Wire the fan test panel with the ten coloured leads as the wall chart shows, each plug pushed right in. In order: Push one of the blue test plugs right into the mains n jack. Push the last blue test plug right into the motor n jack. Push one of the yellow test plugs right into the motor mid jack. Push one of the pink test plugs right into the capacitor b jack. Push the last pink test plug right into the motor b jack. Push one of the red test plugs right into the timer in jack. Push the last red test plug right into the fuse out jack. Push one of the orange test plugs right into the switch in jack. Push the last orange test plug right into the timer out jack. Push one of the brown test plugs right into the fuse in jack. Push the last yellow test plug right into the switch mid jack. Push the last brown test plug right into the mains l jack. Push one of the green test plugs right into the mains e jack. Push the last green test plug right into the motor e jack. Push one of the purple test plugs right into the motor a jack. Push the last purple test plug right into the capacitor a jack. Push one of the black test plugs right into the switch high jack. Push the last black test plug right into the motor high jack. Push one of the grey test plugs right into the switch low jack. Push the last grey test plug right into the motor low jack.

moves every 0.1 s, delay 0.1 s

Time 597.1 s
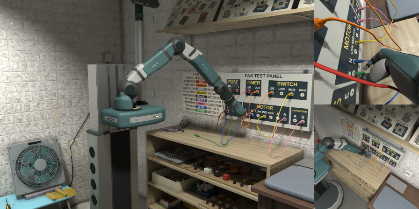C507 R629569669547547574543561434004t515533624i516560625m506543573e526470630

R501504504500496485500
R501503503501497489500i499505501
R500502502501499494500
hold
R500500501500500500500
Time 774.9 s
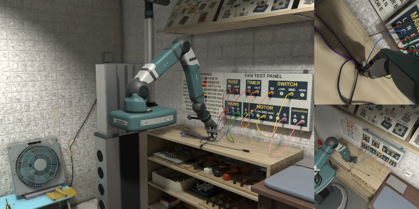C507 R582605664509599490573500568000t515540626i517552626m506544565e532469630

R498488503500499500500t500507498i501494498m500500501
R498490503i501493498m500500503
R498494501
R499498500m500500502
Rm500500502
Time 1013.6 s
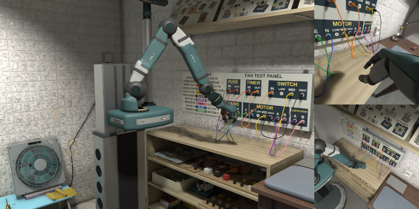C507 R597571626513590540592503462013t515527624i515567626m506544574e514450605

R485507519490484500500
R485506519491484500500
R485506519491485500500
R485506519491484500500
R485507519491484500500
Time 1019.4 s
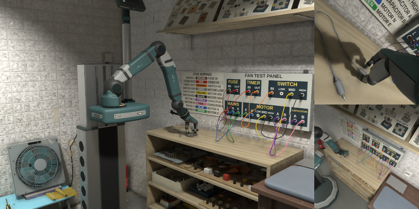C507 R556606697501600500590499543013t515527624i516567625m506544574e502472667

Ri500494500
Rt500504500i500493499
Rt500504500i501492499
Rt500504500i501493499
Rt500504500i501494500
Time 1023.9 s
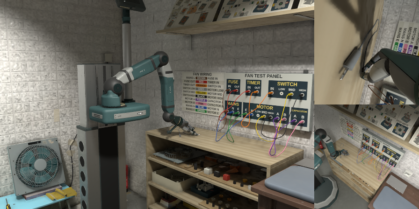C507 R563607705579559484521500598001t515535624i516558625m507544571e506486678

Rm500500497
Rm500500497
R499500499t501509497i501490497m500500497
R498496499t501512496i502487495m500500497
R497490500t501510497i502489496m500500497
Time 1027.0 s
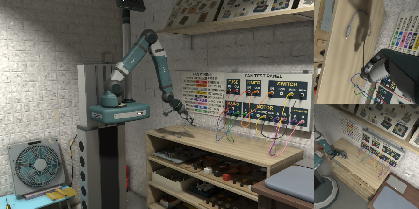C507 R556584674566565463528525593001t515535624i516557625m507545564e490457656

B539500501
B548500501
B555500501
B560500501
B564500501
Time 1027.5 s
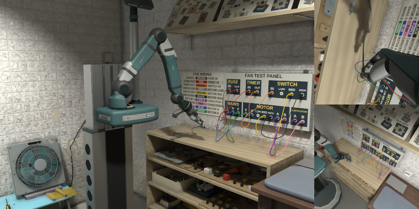C507 R570584657566565463528525593001t515535624i516557625m507545564e504457639

B567500502
B567500502
B565500501
B561500501
B556500501
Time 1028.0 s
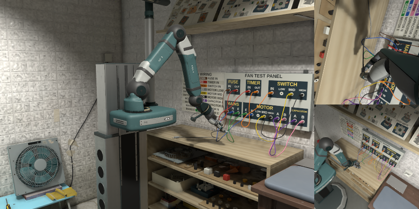C507 R593585630566565463527525593001t515535624i516557625m507545564e527457612

B549500501
B541500501
B531500501
B520500501
B509500500
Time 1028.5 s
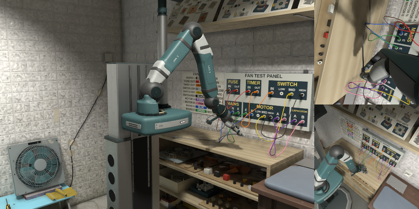C507 R609585611566565464527525593001t515535624i516557625m507545564e543457593

hold
hold
hold
hold
R505493494497499499500
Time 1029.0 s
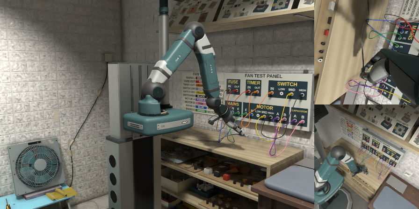C507 R610584610566565464527525593001t515535624i516557625m507545564e545457592

R510486487494498499500
R515480481491497498500
R518476478489496498500
R519474476489496498500
R520473475488496498500
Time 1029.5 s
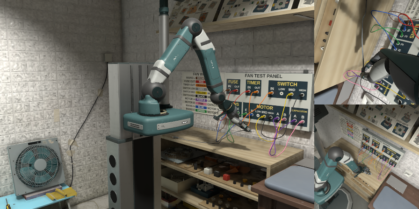C507 R616576602570559459523535591001t515535624i516557625m507545564e540452587

R520472475488495499500
R521471476488495499500
R520472477488494498500
R520471477488494498500
R521471478488494499500
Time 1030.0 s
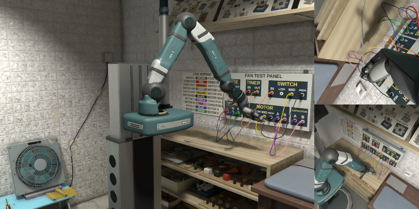C507 R628561590576547455515554583001t515535624i516557625m507545564e533448580

R520471478488493499500
R520471478488493499500t500506498
R519472479489494500500
R516477482491495500500
R512482486493496500500
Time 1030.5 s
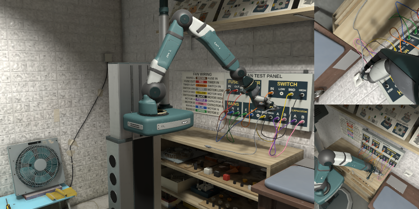C507 R639545579582537456506571571001t515535624i516557625m507545564e529446576

R507490492
hold
hold
hold
hold
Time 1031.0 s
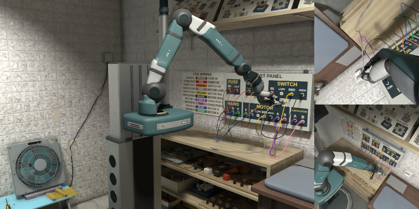C507 R642540575584534457504575566001t515535624i516557625m507545564e529445575

hold
hold
hold
hold
R506491505498497500500
R513481510496494500500
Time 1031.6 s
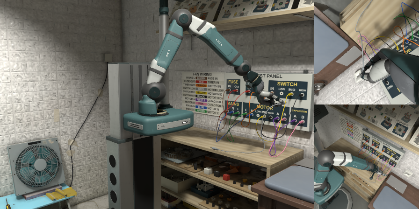C507 R642540576584534457503575566001t515535624i516557625m507545564e529445575

R519474514495492500500
R523471518494490500500
R523474524492488501500
R521479529492487500500
R516485533492486500500i501493498
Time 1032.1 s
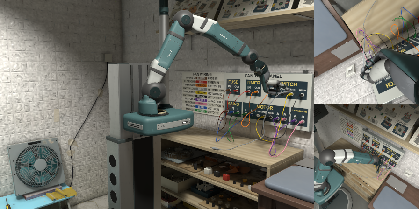C507 R654526586590530469491582556001t515535624i516557625m507545564e531446577

R510491536492485501500i501494498
R502500540493485501500i501493498
R496508542494486501500t501508498i502491497
R493513542494487503500t501506499i501494498
R493515541495488504500
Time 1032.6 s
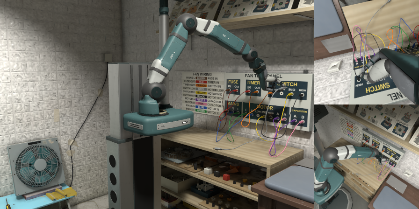C507 R656525607595530490477589540001t515535624i516557625m507545564e535449582

R497517541496489504500
R502517540496491504500
R511513533498494503500
R517509524499497501500t501507498i501493498
R515505516500498500500t501506498i501494498
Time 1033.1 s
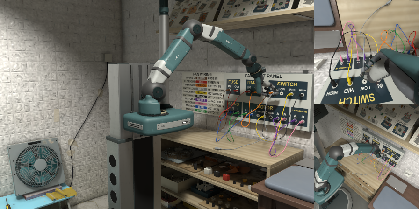C507 R659533627593536503465589530001t515535624i516557625m507545564e542454590

R510502510
hold
hold
R500500500
hold
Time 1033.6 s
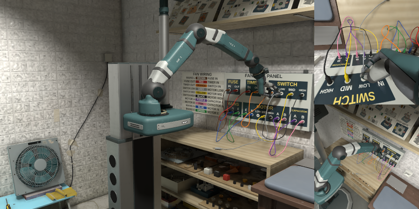C507 R662534630593536504465589529001t515535624i516558625m507545564e547458593

R500500500500499499500
R499500500498495496500
R500501501496492494500
R501500501
R502500502499498498500
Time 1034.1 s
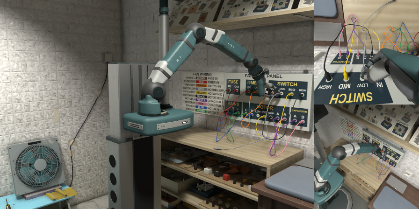C507 R663535631595531510468592523001t515535624i516558625m507545564e546458593

hold
R501500500500500500500
hold
R500500500
hold
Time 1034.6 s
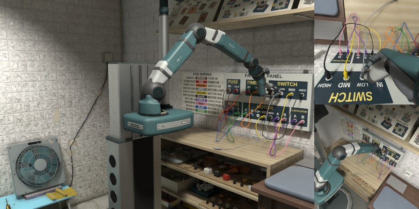C507 R663535631595530511468592523001t515535624i516558625m507545564e546458593

hold
hold
R500499500
hold
R500499500
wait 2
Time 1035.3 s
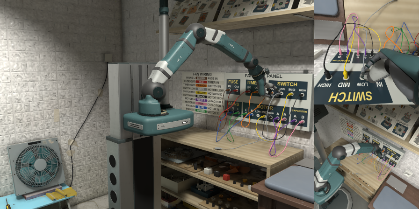C507 R663534632595530511468592523001t515535624i516558625m507545564e546458593

hold
hold
hold
R501500500
R502500500t501505499m500499501
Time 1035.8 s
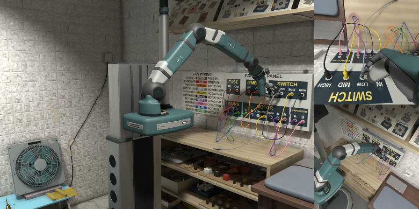C507 R663534632595530511468592523001t515535624i516558625m507545564e546458593

R502500500
R501500501
R501500501i501495499
R501499501
hold
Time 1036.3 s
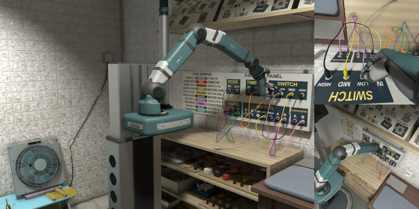C507 R664534632595530511468592523001t515535624i516558625m507544565e547459593

hold
hold
hold
hold
R501500501
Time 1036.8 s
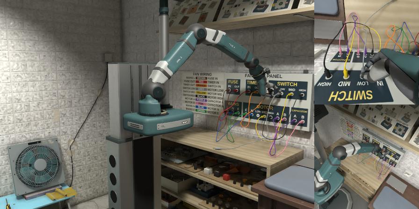C507 R664534632595530511468592523001t515535624i516558626m507544565e547459593

R502500501
R502500502
R502500502t501507498i501493497
R502500502t501508498i501491497
R503500502t500509497i501490497m499501499
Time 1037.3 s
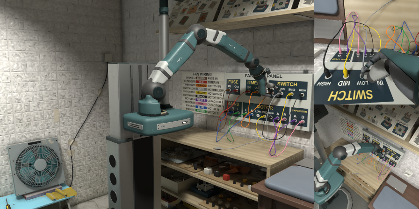C507 R665534633595530511468592523001t516535624i516557625m507544565e548459593

R503500502t500510497i501489497
R503500502t501511496i502488496
R502499502t501512496m500500499
Ri502487495
hold
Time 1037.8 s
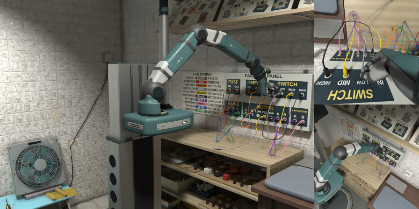C507 R665534633595530511468592523000t516536624i517557626m506545563e548460594

hold
hold
hold
hold
hold
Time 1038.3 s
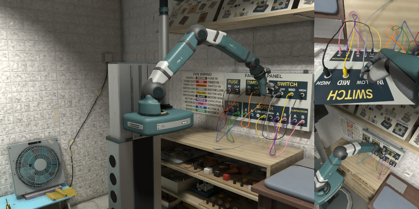C507 R665534633595530511468592523000t516536624i516557625m506545563e548460594

hold
R500500500500500500500
hold
hold
hold
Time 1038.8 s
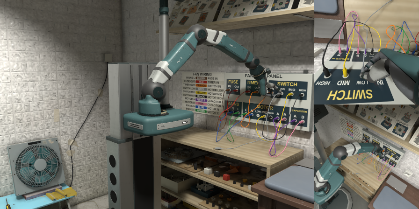C507 R665534633595530511468592523000t516536624i516557625m506545563e548460594

Ri502488496
Rt500509497i501491497m500500501
Rt500502499i501498499m500500502
Rt499496500i499504500m500499506
Rt499495500i499506500m500499510
Rm500499510
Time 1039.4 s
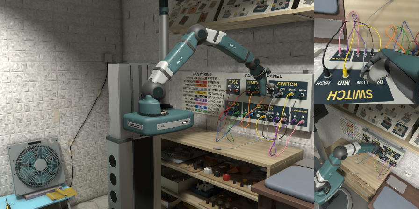C507 R665534633595530511468592523002t516534624i516558625m506544565e548460594

Rm500500508
hold
Rm500501503
R500501499502501498500
R500502498503502496500
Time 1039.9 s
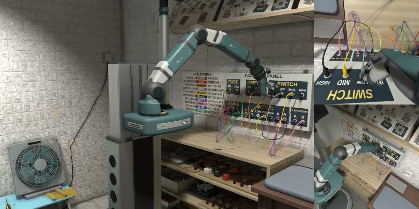C507 R665534634595530511468592523008t515531624i515563626m506544577e548460594

R499502497504503496500m499500500
R498502496504503496500m499500499
hold
Rm500500498
hold
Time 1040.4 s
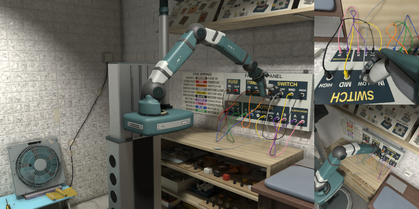C507 R665535632597524509475592530008t515530624i515563626m506544577e547458593

Rt501504500i501494500m501499498
hold
Rt500504500i501494500
Rt500503500i501494500
Rt501508498i502490497m500500499
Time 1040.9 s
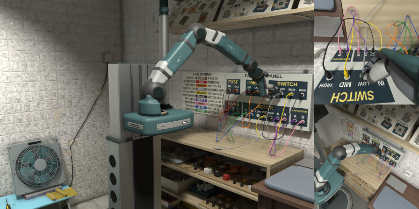C507 R665535632597524509475592529002t515533624i516559626m507543575e547458593

Rt502521493i504478491m500500497
Rt504532486i506468483
Rm500500497
Rm500500497
R502499501m500500497
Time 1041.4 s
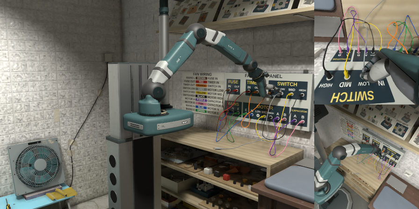C507 R665535632597524509475592529000t515535624i516555626m507543572e547458593

R504498503m500500497
R505498504
R506498506m500500497
R508498507
R509498507m500500497
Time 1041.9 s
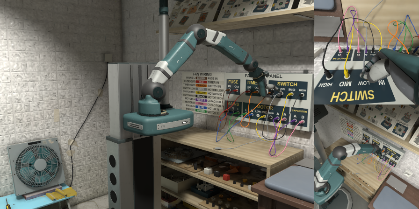C507 R666535633597524509474592529000t516535624i516555626m507544567e548459593

R508497507500499499500
R508497508m500501497
hold
hold
R508497507
